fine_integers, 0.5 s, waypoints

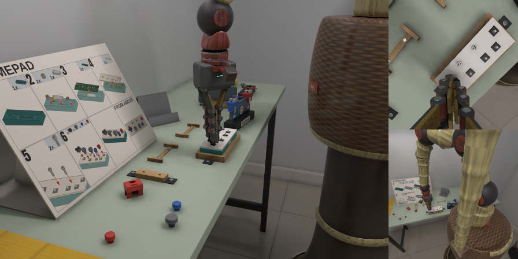R 488 115 64, -1 0 -100, -93 -36 1, 0. Base. Camera 587 939 382, -6 -94 -35, -100 6 0
48840,11548,6388,25779,-17785,-85,0,0,0,0

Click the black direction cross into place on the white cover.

48781,11519,7261,25807,-17806,60,3400,26,9,0
